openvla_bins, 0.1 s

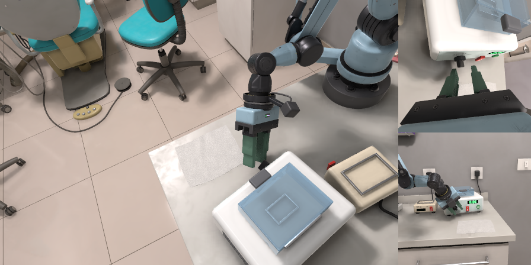R 130 62 602, -1 96 27, -75 17 -64, 32. Camera 600, -14 -55 -82

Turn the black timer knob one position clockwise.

130 130 126 128 128 128 87
